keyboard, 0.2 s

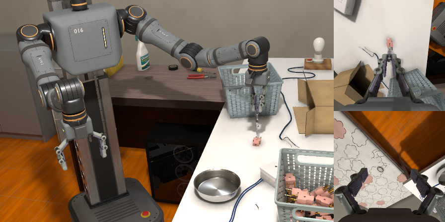R -301 615 1008, 0 100 0, 89 0 45, 106. L 277 650 1361, 0 100 0, -87 0 49, 11. Camera 806, -4 42 91, 100 9 0

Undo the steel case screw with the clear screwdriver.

L> s2 e25 x9
